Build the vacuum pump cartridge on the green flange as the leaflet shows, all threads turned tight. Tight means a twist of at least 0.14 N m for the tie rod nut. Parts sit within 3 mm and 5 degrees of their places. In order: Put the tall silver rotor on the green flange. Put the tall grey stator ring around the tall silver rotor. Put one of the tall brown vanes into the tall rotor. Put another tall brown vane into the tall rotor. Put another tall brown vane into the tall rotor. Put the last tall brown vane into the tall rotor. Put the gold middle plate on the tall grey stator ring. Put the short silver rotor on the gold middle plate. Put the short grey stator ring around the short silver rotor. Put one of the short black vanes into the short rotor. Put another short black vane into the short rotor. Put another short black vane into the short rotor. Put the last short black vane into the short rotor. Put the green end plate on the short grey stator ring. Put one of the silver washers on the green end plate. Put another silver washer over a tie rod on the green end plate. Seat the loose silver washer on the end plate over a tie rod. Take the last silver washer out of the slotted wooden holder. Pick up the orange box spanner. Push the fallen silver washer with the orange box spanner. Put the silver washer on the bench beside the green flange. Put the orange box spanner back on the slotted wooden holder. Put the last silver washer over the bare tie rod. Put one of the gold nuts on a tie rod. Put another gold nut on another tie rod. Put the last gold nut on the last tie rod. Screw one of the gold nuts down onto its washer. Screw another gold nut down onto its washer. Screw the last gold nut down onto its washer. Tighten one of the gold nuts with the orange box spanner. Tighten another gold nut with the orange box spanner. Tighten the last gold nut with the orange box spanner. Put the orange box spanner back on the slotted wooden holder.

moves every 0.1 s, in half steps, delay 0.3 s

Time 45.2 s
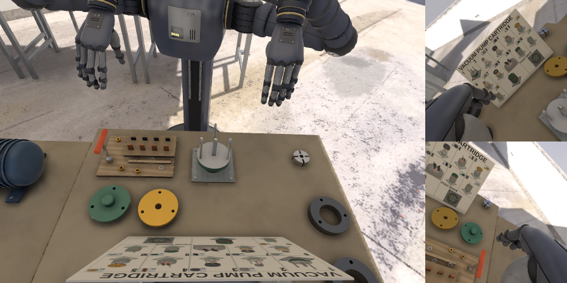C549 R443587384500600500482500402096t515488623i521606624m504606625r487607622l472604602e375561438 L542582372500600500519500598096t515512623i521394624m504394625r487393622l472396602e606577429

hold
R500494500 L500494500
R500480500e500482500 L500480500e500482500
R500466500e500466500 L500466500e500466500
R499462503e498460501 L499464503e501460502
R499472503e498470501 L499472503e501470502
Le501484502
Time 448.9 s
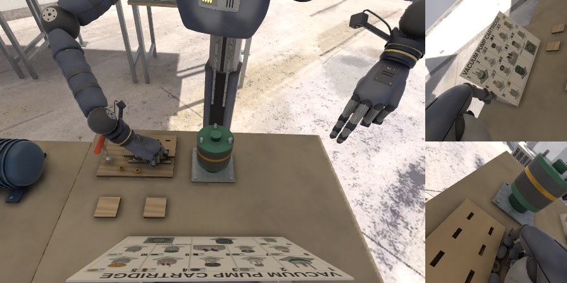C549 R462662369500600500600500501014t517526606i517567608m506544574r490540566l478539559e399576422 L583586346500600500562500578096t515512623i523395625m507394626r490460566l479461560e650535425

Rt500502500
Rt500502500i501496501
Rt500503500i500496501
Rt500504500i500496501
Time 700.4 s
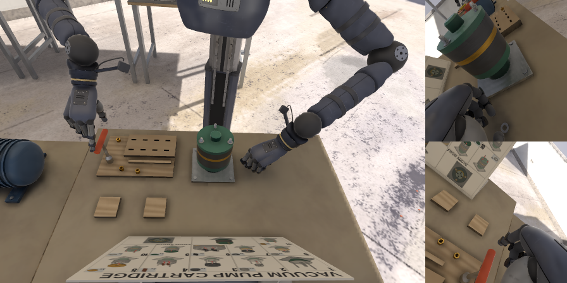C549 R428626365498600503500503400069t515488623i515601625m506544574r490540566l478539559e381564452 L548658364499600500598501520014t517474607i517433607m506457574r490460566l479461560e633578407

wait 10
L500512500501502497500
L499524498
L497526499501502497500
L500522500
L500516500
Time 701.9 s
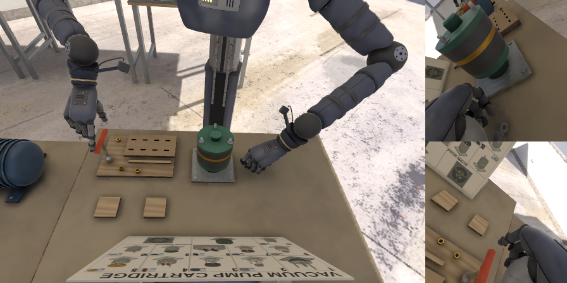C549 R428626365498600503500503400069t515488623i515601625m506544574r490540566l478539559e381564452 L548660364500600500598500519014t517474607i517433607m506457574r490460566l479461560e632580407

L500510500
L500506500
hold
Li500499501
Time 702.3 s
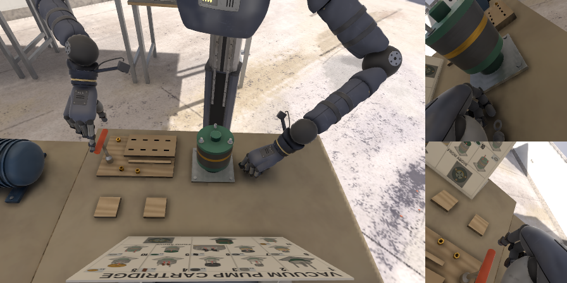C549 R428626365498600503500503400069t515488623i515601625m506544574r490540566l478539559e381564452 L548664364501600500598499519014t517474607i517433607m506457574r490460566l479461560e631582407

hold
hold
hold
hold
Li499498502
hold
hold
hold
hold
Li499497502
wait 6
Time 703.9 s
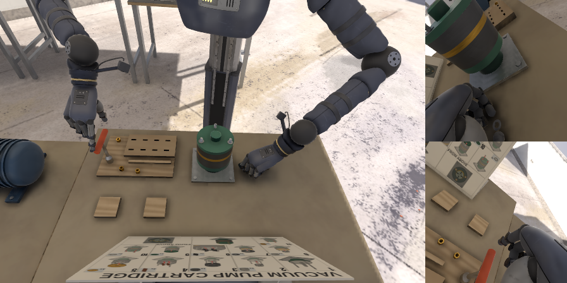C549 R428626366498600503500503400070t515488623i515602625m506544574r490540566l478539559e381564452 L548664364500600500598500519014t517474607i517432608m506457574r490460566l479461560e631582407

Li499496502
hold
hold
Li499496503
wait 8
Li499495502
hold
hold
hold
hold
hold
hold
Lt500498500i499498502
Lt500495500i500504501
hold
Li500505500
Li500505500
Lt500499500i500505500
Lt500498500i500505501
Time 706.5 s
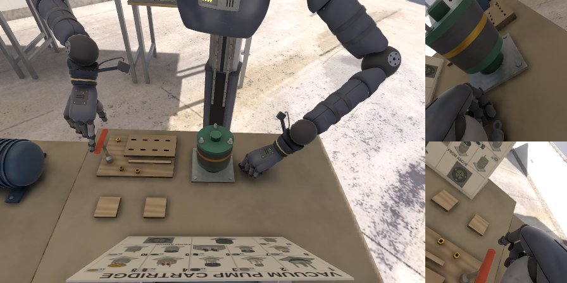C549 R428626365498600503500503400070t515488623i515603625m506544574r490540566l478539559e381564452 L548664364500600500598500519008t517469607i517435608m506457574r490460566l479461560e631582407

L503504501t500497500i500504501
Lt500497500i500505501
Lt500501500i500501500
Lt501498498i501503498m500500499r500500499l500500499
